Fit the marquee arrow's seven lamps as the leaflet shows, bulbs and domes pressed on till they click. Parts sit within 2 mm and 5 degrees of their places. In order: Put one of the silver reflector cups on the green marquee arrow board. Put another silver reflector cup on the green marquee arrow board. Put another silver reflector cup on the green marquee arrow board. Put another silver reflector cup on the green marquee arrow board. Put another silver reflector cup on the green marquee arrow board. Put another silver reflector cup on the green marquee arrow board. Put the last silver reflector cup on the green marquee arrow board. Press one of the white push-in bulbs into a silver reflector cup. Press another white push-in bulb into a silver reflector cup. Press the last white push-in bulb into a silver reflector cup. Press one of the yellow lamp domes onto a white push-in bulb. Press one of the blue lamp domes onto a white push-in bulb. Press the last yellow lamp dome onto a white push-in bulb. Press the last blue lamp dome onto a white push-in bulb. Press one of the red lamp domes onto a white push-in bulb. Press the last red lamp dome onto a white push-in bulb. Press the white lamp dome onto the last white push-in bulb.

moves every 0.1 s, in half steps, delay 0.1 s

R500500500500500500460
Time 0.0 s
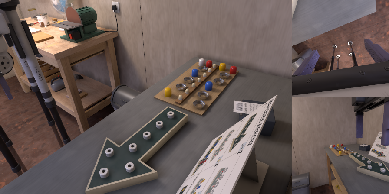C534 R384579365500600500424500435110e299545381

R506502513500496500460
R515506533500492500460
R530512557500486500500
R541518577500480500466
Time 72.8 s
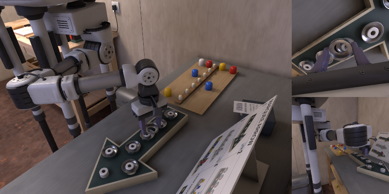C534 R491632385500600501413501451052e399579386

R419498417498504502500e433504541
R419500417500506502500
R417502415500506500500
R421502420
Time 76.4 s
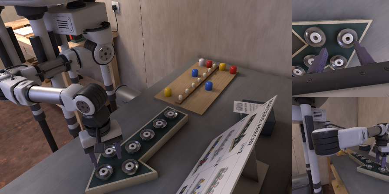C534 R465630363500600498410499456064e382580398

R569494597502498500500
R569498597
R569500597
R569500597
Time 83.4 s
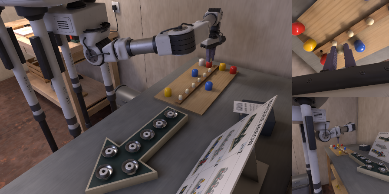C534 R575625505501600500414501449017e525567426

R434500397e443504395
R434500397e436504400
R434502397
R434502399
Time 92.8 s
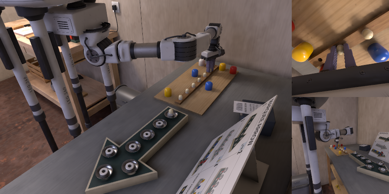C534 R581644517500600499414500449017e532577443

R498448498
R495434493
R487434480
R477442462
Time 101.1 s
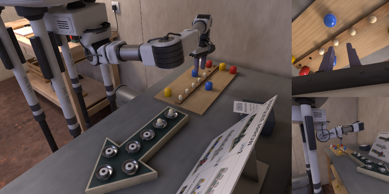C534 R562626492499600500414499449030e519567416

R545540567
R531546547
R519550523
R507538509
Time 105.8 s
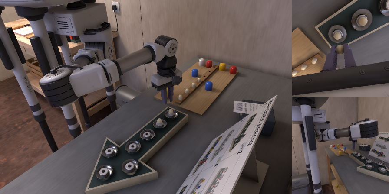C534 R510625417500600501414501449017e429574375

R437502404
R439504408
R444506413
R452508426
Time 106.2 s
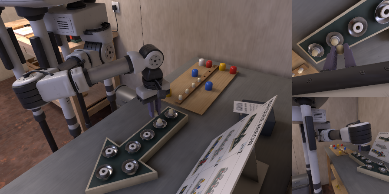C534 R497625398500600501414501449017e409577381

R464510444
R477508464
hold
hold
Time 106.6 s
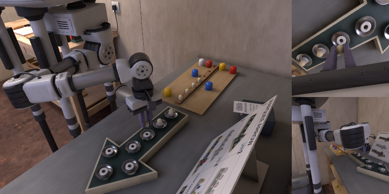C534 R491627390500600500414500449017e402579384

R500498500
hold
R500502500
R500516500
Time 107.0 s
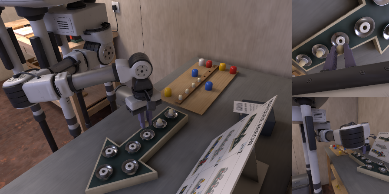C534 R491627390500600500414500449017e402579384

R500530500
R498534500e496524499
R498530500498500500500
R500524500
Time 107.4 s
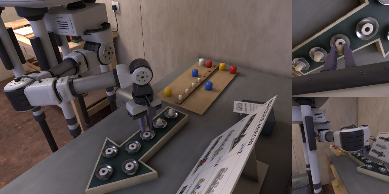C534 R491634390500600500414500449017e401583384

R500518500
R500516500
R500516500
R500516500
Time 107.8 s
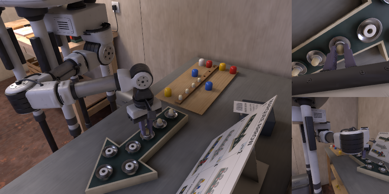C534 R491637390500600499414500449017e401584384

R500516500
R500520500
R500522500
R500522500
hold
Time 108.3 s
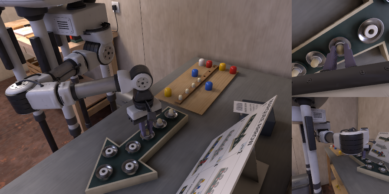C534 R491637390501600499414500449017e401585384

R500514500
R500504500
R498498500
R498494500
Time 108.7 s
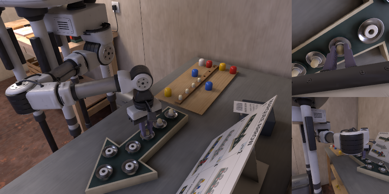C534 R491637390500600499414500449017e401585385

R500492500
hold
hold
R500492500500500500513
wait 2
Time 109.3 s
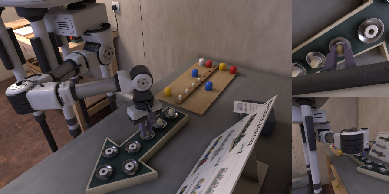C534 R491637390500600499414500449017e401585385

hold
hold
hold
R500492500
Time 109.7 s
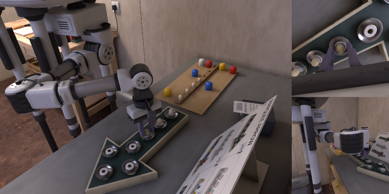C534 R491636390500600499414500449030e401584384

R500472502
R504458511
R515458524
R530468547
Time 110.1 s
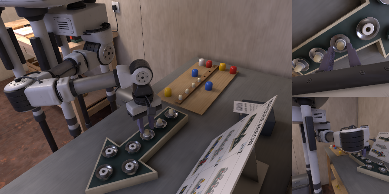C534 R492630392500600499414500449030e403580384

R544476569
R556484585
R561492592
R561498594502500500500e609488474
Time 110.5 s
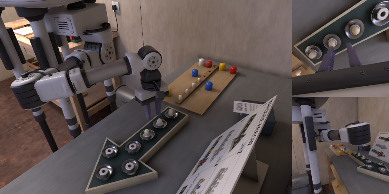C534 R502625406500600499414499449030e419575377

R561500594e612492478
R561500594
R561500594
R561500594
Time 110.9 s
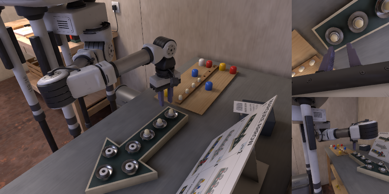C534 R514625424500600499414499449030e443572374

R561500592
R561500592
R561500594
R561500594
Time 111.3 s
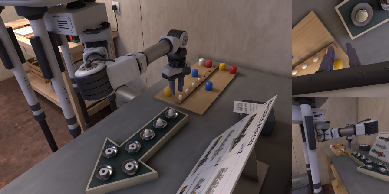C534 R529625445500600499414499449030e469569378

R561500594
R561500594
R561500594
R561500592
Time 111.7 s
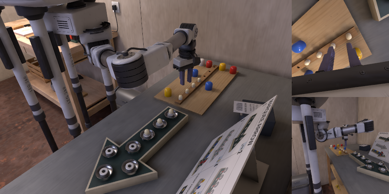C534 R540625462500600499414499449030e493567389

R561500592
R561506592
R560514590
R551528578
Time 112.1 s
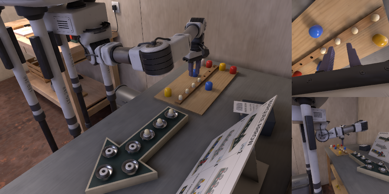C534 R553626480500600499414499449030e510567405

R540538560
R526546540
R515546520
R505536507
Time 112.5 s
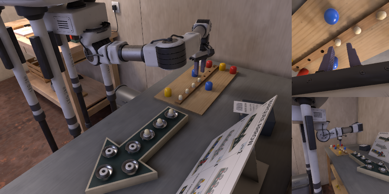C534 R561634491500600499414499449030e518571413

R502518500
hold
R500500500
hold
R500502500
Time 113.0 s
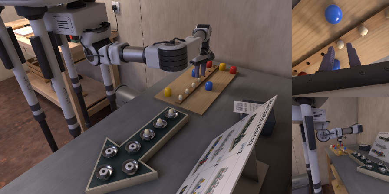C534 R561638492500600499414500449030e518572413

R500516500
R500530502
R500534502e504526503
R500528502
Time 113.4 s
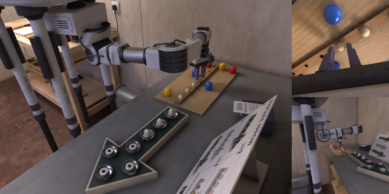C534 R561642492500600499414500449030e518575413

R500518500
hold
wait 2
R500498500502500500470
hold
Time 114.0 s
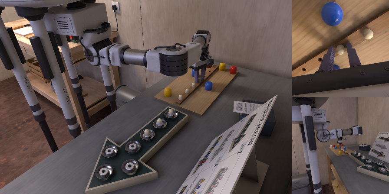C534 R561644492500600499414500449030e518577413

hold
hold
hold
hold
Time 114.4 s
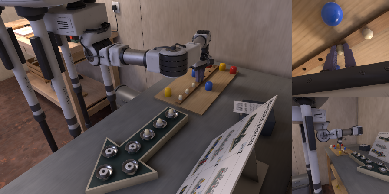C534 R561644492500600500414500449017e518577413

R500490500
R500468500
R499446496
R493434491
R485434478
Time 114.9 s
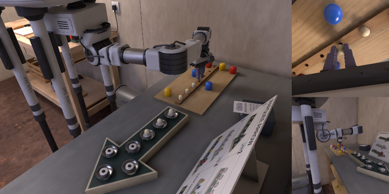C534 R561637491500600500414500449017e517572412

R472442459
R459458437
R445472419
R439484408
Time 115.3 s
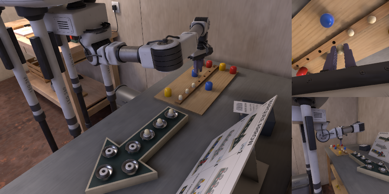C534 R555626482501600500414501449017e507567402

R435494404
R433500403
R433502403
R433500403
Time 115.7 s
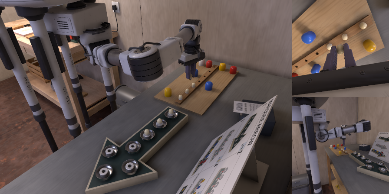C534 R541625463501600501414501449017e487567386

R435500404498500502500
R435502404
R435500404
R433500403
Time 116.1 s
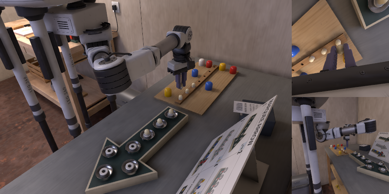C534 R527625444500600500414500449017e463569377

R435500404e368522479
R435500404
R435500404
R435500404
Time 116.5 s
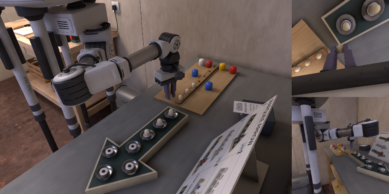C534 R513625425500600500414500449017e435574375

R435500404
R435500404
R435500404
R435500404
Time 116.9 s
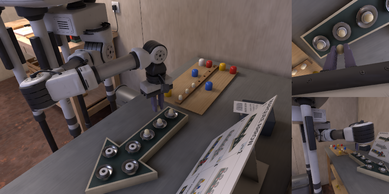C534 R498625403500600500414500449017e411578380

R435502404
R437504406
R442506413e438478537
R450506426e449472533
